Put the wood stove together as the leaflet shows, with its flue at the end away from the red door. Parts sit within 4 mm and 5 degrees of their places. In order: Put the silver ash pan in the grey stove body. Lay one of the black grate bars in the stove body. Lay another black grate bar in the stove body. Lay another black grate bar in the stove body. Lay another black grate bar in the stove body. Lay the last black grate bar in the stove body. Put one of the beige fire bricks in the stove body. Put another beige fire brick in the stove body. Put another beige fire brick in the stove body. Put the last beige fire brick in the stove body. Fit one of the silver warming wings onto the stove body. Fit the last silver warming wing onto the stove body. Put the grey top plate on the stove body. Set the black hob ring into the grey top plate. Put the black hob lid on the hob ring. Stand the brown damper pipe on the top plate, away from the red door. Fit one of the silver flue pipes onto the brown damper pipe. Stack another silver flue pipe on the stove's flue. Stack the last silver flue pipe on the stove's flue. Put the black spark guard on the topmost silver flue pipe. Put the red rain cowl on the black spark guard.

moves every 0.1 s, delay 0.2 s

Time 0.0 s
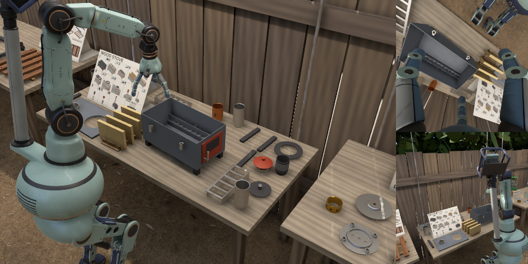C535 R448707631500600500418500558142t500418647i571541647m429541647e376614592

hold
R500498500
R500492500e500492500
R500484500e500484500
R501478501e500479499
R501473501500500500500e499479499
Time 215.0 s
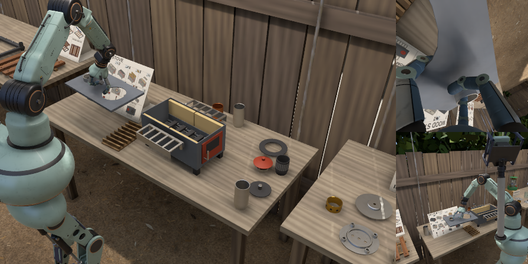C535 R368745703461591516411458517076t500442645i485491614m449536647e371624637

R542492476499500497500
R542492476
R541493477
R542495477500500497500
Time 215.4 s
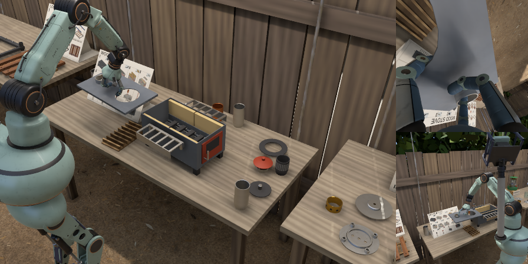C535 R386742693461591516411459518076t500442645i485491614m449536647e379621631

R541496477
R542495477499501497500
R542495477
R542496477
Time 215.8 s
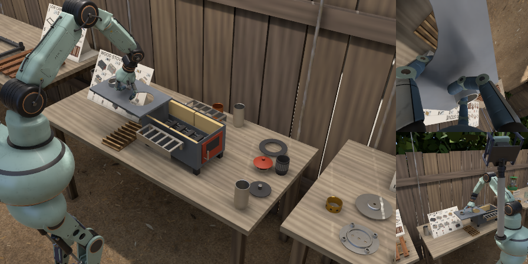C535 R404741683462591516410459518076t500442645i485491614m449536647e388622626

R541497477500500497500
R542496477
R541496477
R542496477499500496500
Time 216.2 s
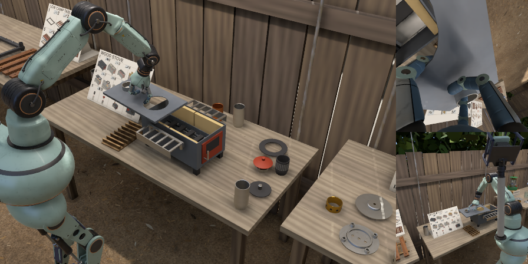C535 R422741674462591515410460519076t500442645i485491614m449536647e397625621

R542498477
R541498478
R542499477500501497500
R542499477
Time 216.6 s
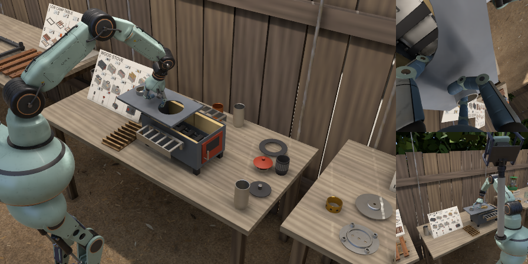C535 R440742664463592515410461519076t500442645i485491614m449536647e405631616

R537501479
R532502483
R524503488
R515504492
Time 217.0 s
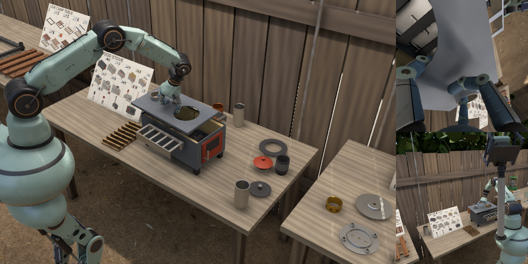C535 R458744654464592515410461520076t500442645i485491614m449536647e414640611

R507501496
hold
R500495500500500497500
hold
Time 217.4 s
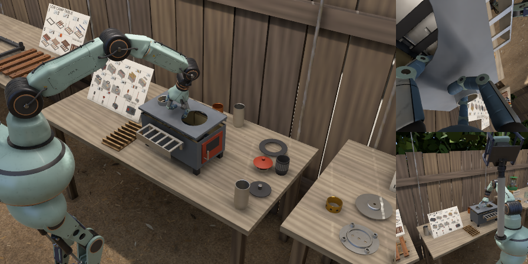C535 R465747650464592515410461520076t500442645i485491614m449536647e419646609

R500496500
R501498500499500498500
R502500500498500499500
R502500500
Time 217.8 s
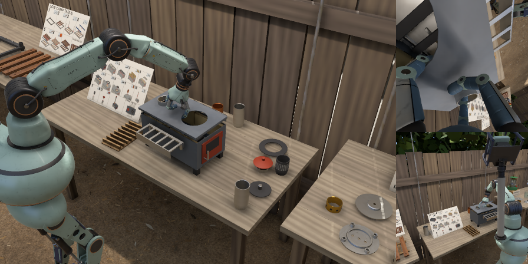C535 R465747651464592515410462520076t500442645i485491614m449536647e418646609

R502500500499500499500
R501501499499500499500
R501501500499500499500
R501501500
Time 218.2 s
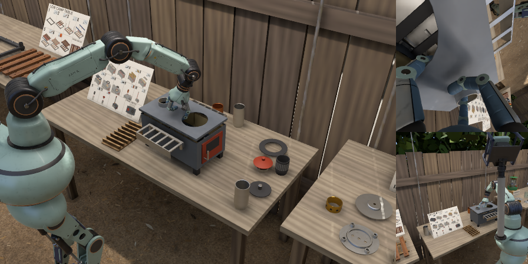C535 R466749651462592512411460521076t500442645i485491614m449536647e420650610

R501501500
R501501499
R501500499
R501501500
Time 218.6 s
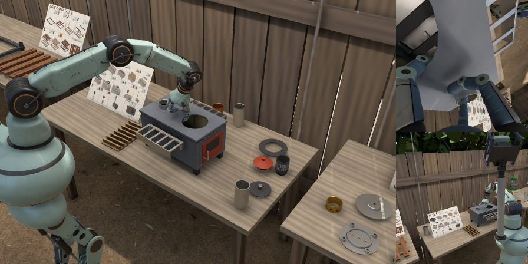C535 R466752651461591511411459522076t500442645i485491614m449536647e420653610

R501501500
R501501500
R501500500
R501500500
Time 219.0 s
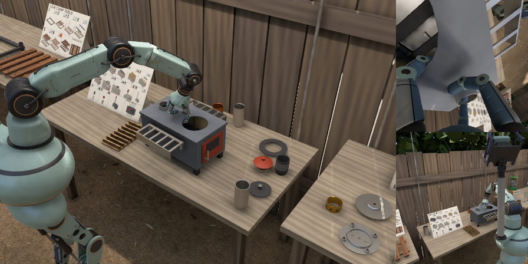C535 R466754651461591511411460521076t500442645i485491614m449536647e421654610

R501500500
R501500499
hold
R500496500
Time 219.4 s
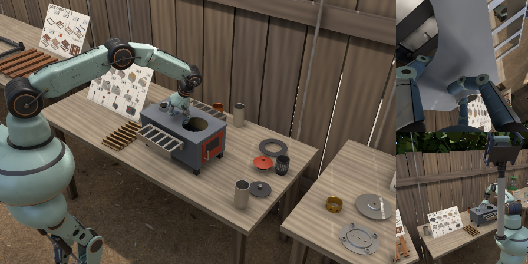C535 R466756651461591512411460521076t500443645i485491614m449536647e421655610

hold
hold
hold
hold
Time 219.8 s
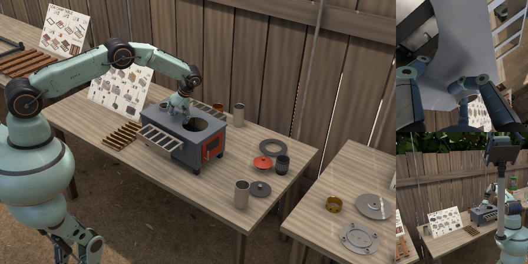C535 R466755651462592512411460521076t500443645i485491614m449536647e421655610

hold
Rt500503502m496502501
Rt500503505m498497502
Rt500504506m499493503
Rt500504505m499488503
Rt500504504m499487503
Rt500501502m498487503
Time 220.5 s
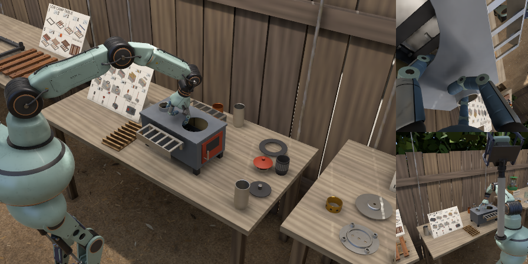C535 R466755650462592512411460521082t500439649i485491614m445539648e421655610

Rt500499500m496489502
hold
hold
R500500501499500499500t500494498m491509496
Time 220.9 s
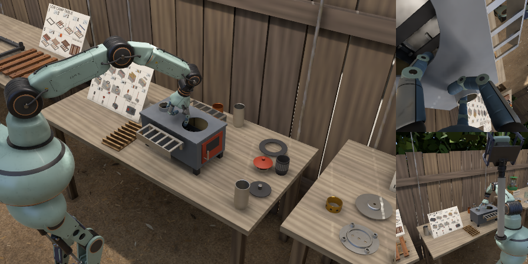C535 R466754650463592512410461521088t500431650i485491614m441537650e421654610

Rt500495499m488513494
Rt500498500m488514493
R499505500500500502500t500503502m494505497
R499505500t500506503m500498501
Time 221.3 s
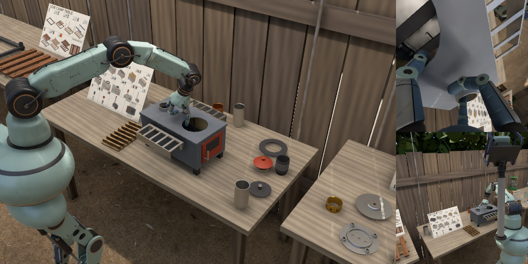C535 R466754651463592511410462521102t500424648i485491614m431546646e421654610

Rt500507503m503495502
Rt500504502m504496502
Rt500499500
Rt500494499m501499501
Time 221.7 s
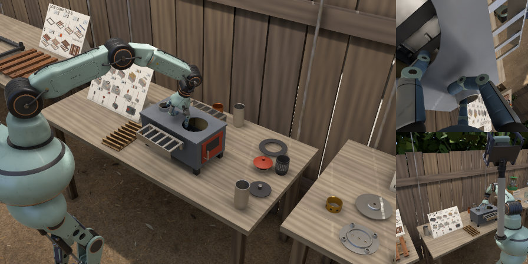C535 R466756650462592512411460521101t500426650i485491614m430545646e421656610

Rt500490497
R499499499500499500500t500486494
R501495495500497499500t500484491
R503490493499496498500t500492495m500499500
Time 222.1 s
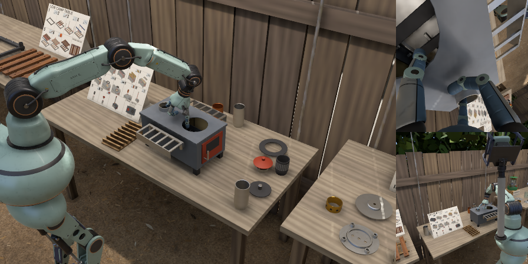C535 R466755650462592512411460521106t500416647i485491614m431544647e421656610

R503486494497496496500t500503501m499498500
R501482497494497493500t500508504m498498500
R499478501492499491500
R496477503491500490500m499499500
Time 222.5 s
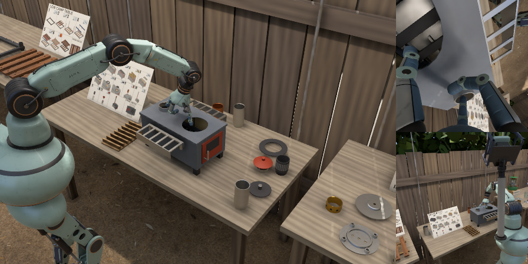C535 R467751648465594507408465518111t500409643i485491614m431543647e420652610

R495477504491500490500
R496482504493500492500
R498491503
hold
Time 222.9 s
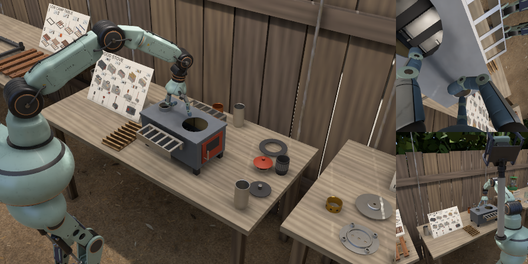C535 R466741649479598495404481521109t500413645i485491614m429542647e413640613

hold
R509500498500503499500t500510502i533520531m504497500
R518500495501507497500t500504502i580547536m500499500
R529501492501511495500i575544527
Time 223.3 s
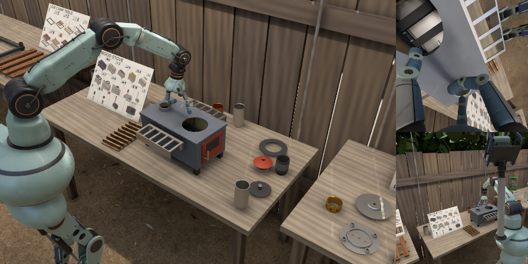C535 R466740649481598493404483522107t500414645i486491615m430541647e411637614

R538501490502515493500i555532502
R541504490502517492500i525514493
R539506490501517492500
R529508492500513494500t500500499
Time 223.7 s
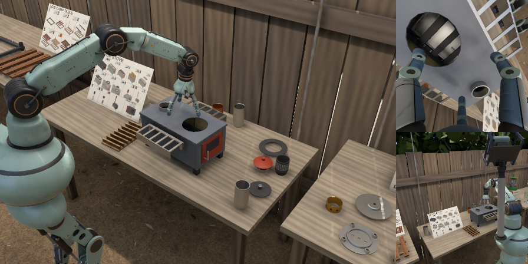C535 R480741646488599498408490539142t500417647i563537650m429541647e415642611

R517509496500508496500t500501499
R508506499500504497500
hold
hold
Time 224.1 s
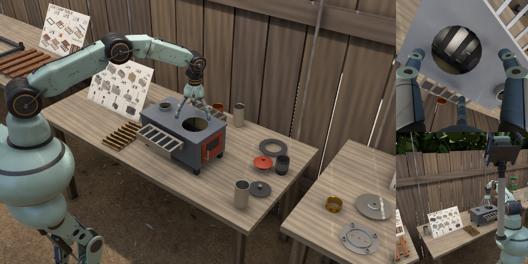C535 R491744643496600499416497554142t500418646i571541647m429541647e420649609

hold
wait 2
B502498500
B506494500
B510489500
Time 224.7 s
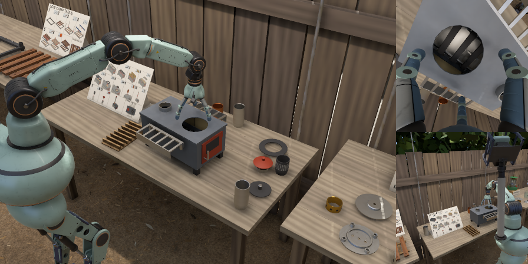C535 R491744643497600499416498554142t500418646i571541647m429541647e420649609

B514485500
B518481500
B521478500
B525474500
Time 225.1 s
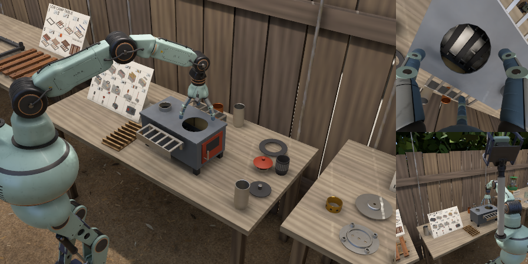C535 R495744644497600500416498554142t500418646i571541647m429541647e426649609

B528471500
B530469500
B532467500
B533465500
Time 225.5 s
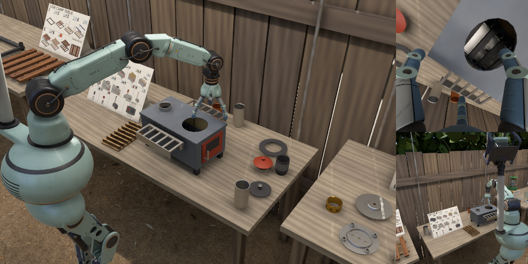C535 R512744645497600500416498554142t500418646i571541647m429541647e441649611

B535463500
B536462500
B536462501
B536462501
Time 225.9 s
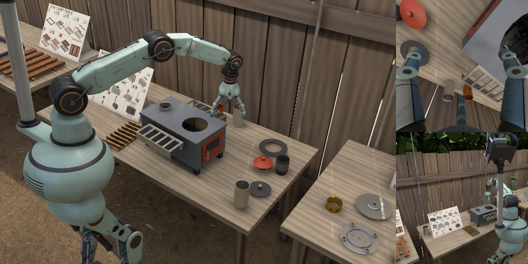C535 R533744648497600500416498554142t500418646i571541647m429541647e462649614

B535463500
B534464500
B532466500
B530469500
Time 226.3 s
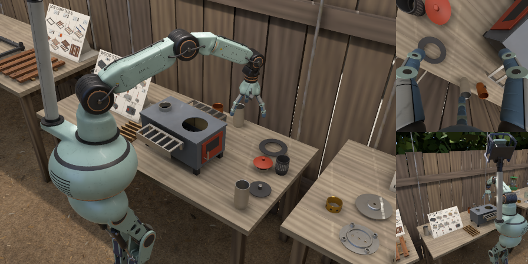C535 R556744651497600499416498554142t500418646i571541647m429541647e484649616

B528471500
B525474500
B522477500
B518481500
